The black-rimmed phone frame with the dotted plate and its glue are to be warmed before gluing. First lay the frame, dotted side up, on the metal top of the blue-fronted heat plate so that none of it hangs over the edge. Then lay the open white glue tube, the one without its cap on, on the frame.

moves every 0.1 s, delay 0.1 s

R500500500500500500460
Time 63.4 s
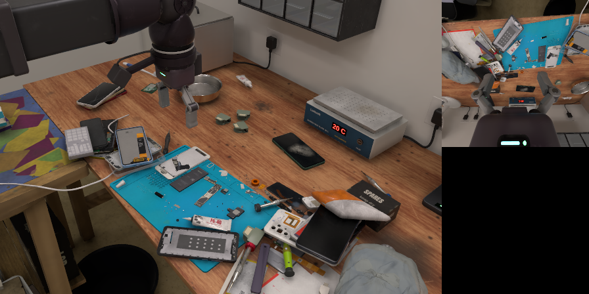C536 R484591400500600500437500578070e465542385

R497500499504501503460
R491499497511503507460
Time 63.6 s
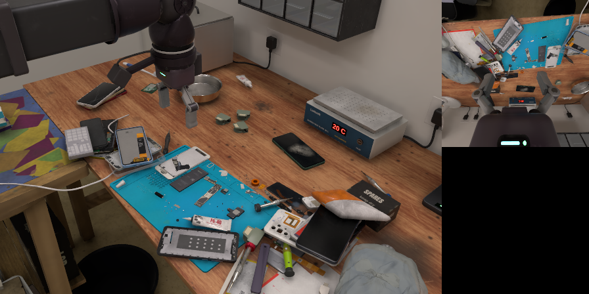C536 R484591400499600501438499578066e465542385

R486495495519506511463
R482489493525508515500
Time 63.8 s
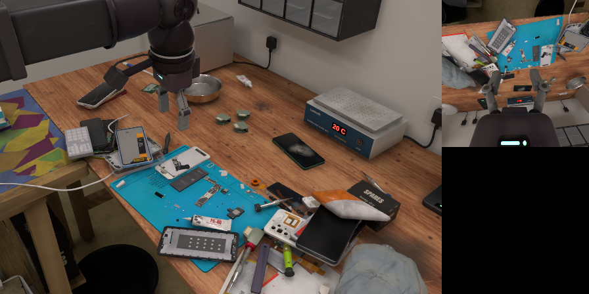C536 R482590399493599511440487579042e465542381

R482481493529509517500
R484474494530510516500
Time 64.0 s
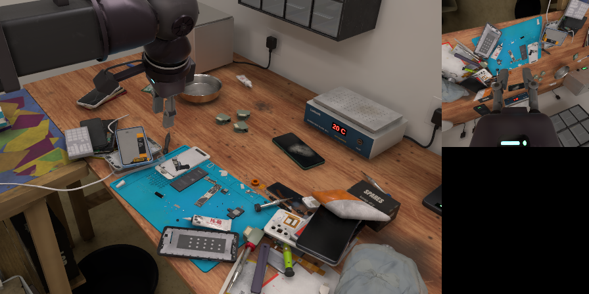C536 R477588397483593531449464578024e465542371

R486467492531510515500
R488461490532510515500
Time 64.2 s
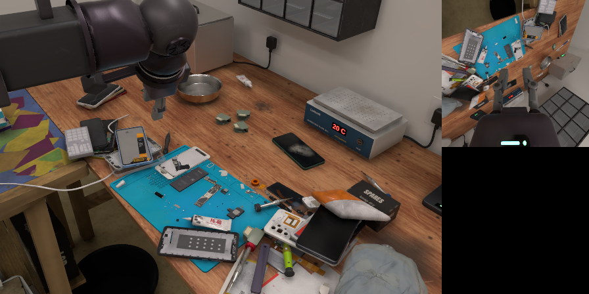C536 R474582396476581553460442571024e465542361

R492456487532511514500
R495451483532511513500
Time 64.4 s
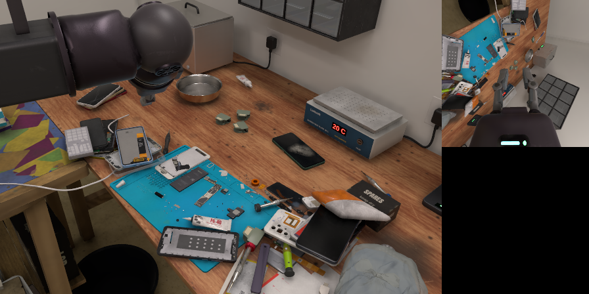C536 R472573394473563573473422557024e463542350

R497448478532511512500
R499445474533511511500
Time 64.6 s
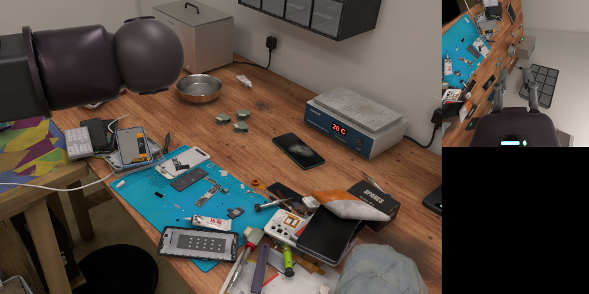C536 R471562389474542587485409539024e461542340

R500449473529510509500
R500461477522507507500
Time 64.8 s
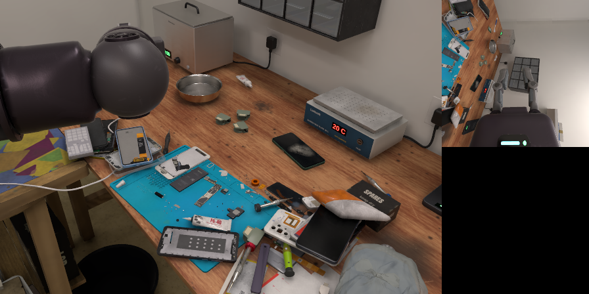C536 R471551383480518596494402517024e458542331

R501475486514504504500
R501489495507502502500
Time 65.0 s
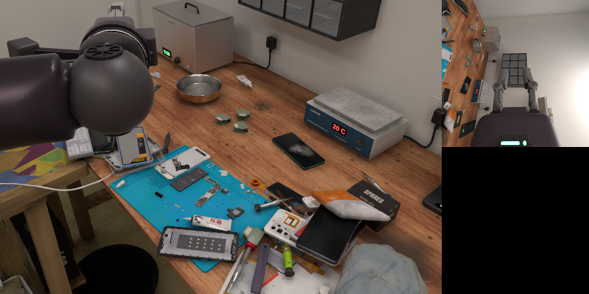C536 R471544379484503599499400503024e455542325

hold
R500499500
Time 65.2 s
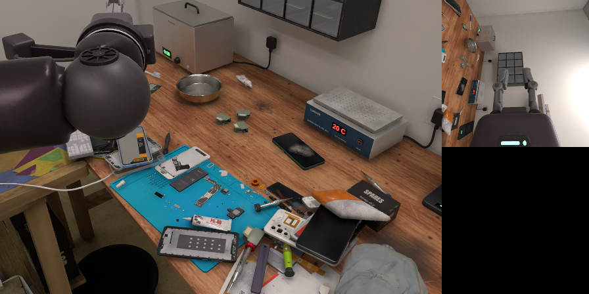C536 R471542378485500599500400500024e454542324

hold
R500501500
R500504500
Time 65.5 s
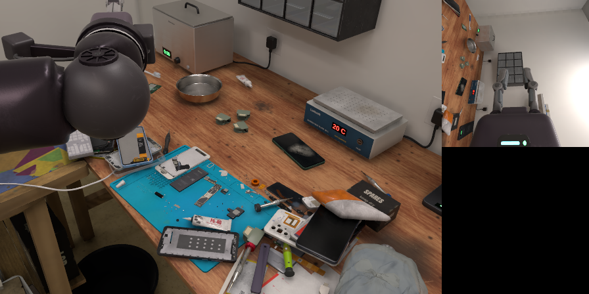C536 R471542378485500599500400500024e454542323

R500507500
R500510500e500509500
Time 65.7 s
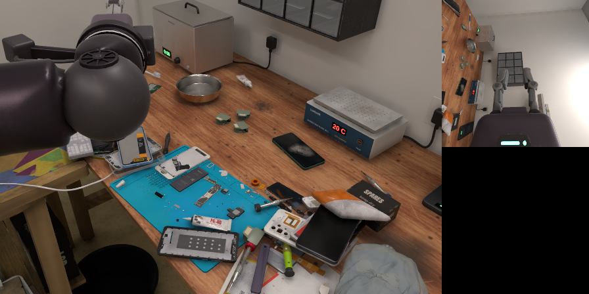C536 R471543378485500599500400500024e454543323

R500513500e500513500
R500517500e500516500
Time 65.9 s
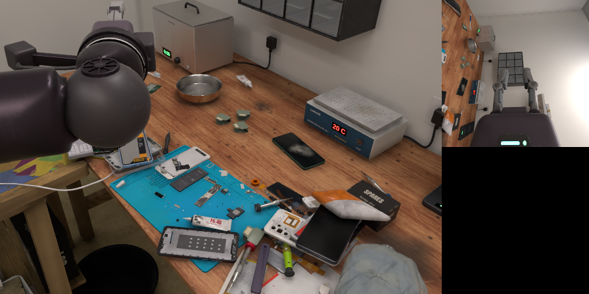C536 R471545378485500599500400500024e454545323

R500520500e500519500
R500523500e500521500
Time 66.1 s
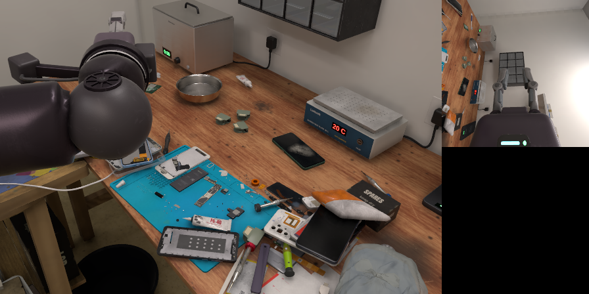C536 R471548378485500599500400500024e454549323

R500525501e500521500
R501528501e500522500
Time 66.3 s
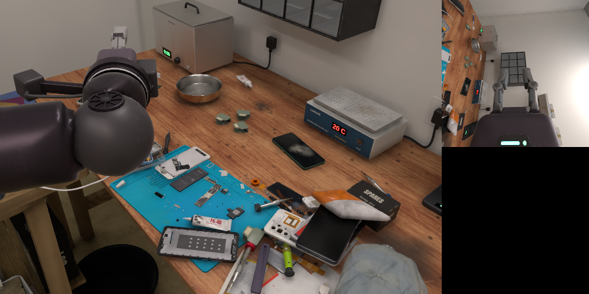C536 R471553378485500599500400500024e454553323

R501528500e500521500
R500527500501500500500e500522500
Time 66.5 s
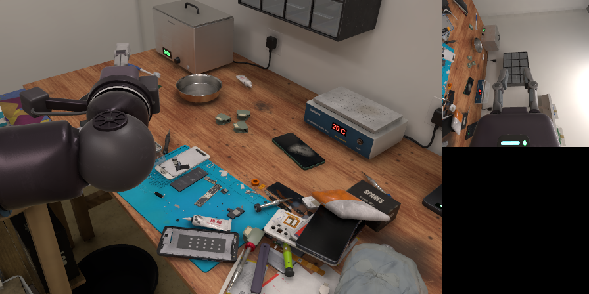C536 R471559378485501599500400501024e454558324

R500524500e499522500
R500525500e500522500
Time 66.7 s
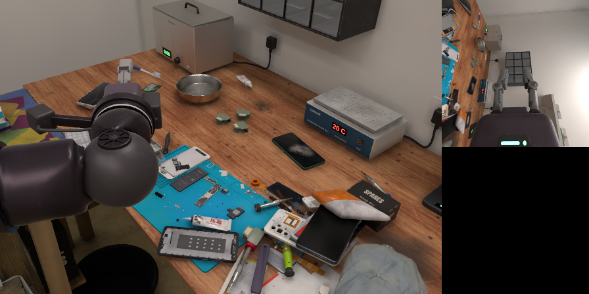C536 R471564378485502599500400502024e454563324

R500525500e500522500
R500524500e500522500
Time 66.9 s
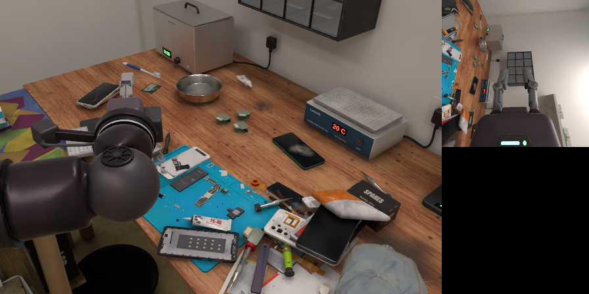C536 R471569378485502599500400502024e454568324

R500524500e500522500
R500524500e500521500
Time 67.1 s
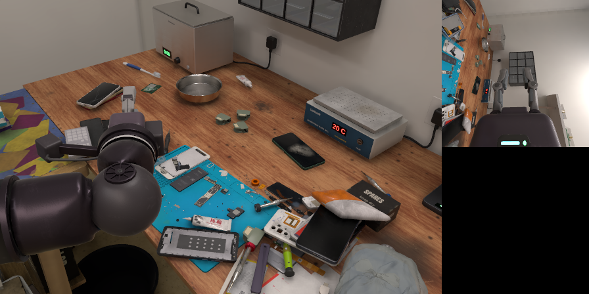C536 R471574378485502599500400502024e454573324

R500525500e500522500
R500525500e500521500
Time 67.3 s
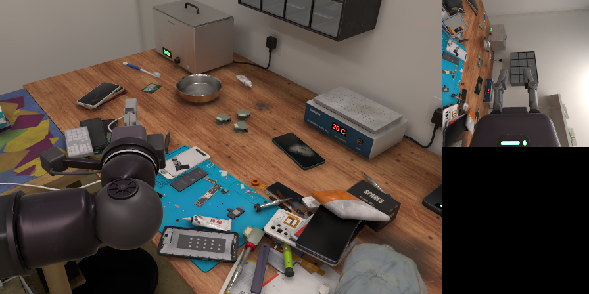C536 R471579378485502599500400502024e454578324

R500525500e500522500
R500525500e500521500
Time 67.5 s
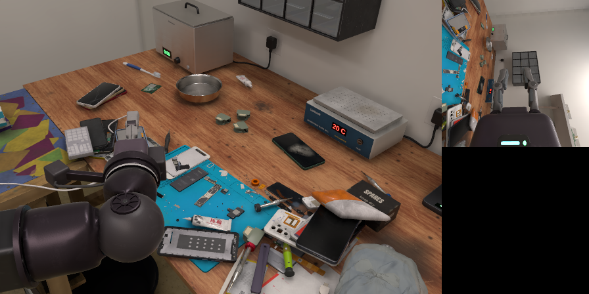C536 R471584378485502599500400502024e454583324

R500526500e500522500
R500524500e500522500
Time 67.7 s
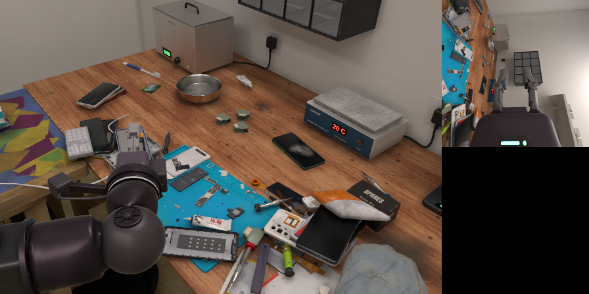C536 R471589378485502599500400502024e454588324

R500524500e500522500
R500525500e500522500
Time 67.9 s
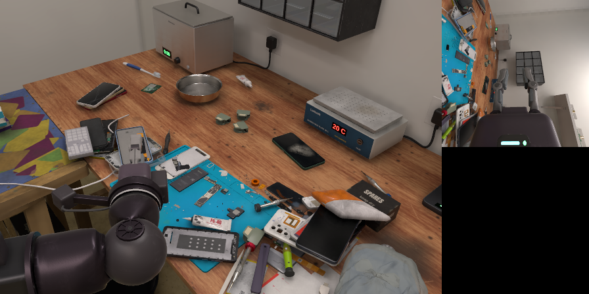C536 R471594378485502599500400502024e454593324

R500525500e500522500
R500525500e500522500
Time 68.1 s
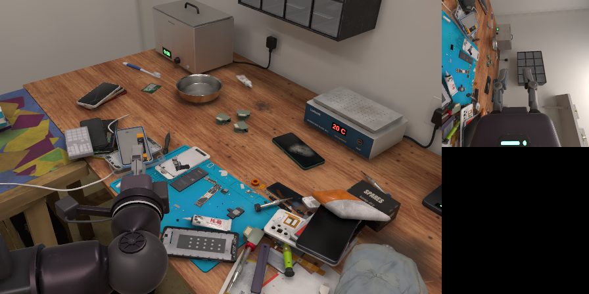C536 R471599378485502599500400502024e454598323

R500524500e500522500
R501524500e500521500
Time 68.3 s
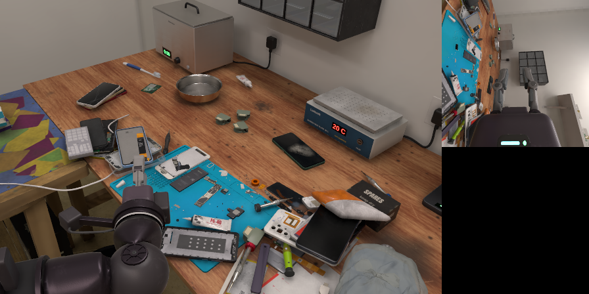C536 R471604378485502599500400502024e454603323

R501525500e500521500
R500524500e500522500
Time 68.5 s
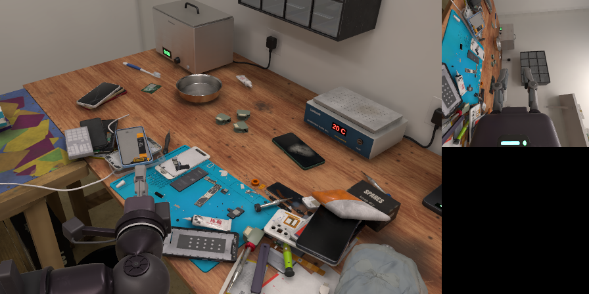C536 R471609378485502599500400502024e454608323

R500524500e499522500
R500524500e500521500
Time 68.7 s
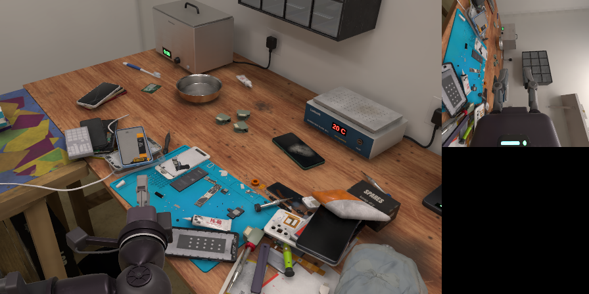C536 R471614378485502599500400502024e454613323

R500525500e500522500
R500525500e500521500
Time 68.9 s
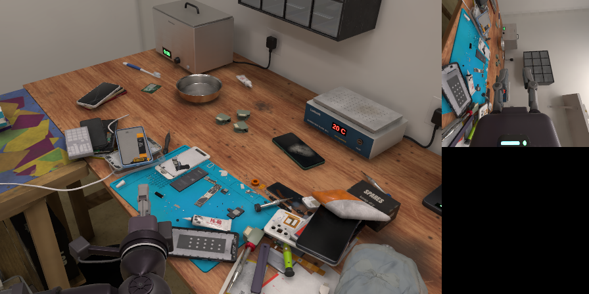C536 R471619378485502599500400502024e454618323

R500524500e500521500
R500525500e500522500
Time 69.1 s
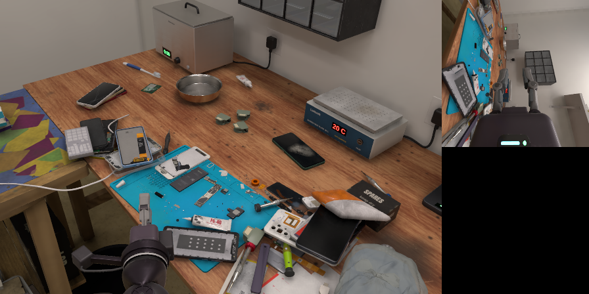C536 R471624378485502599500400502024e454623323

R500525500e500522500
R500522500e500522500
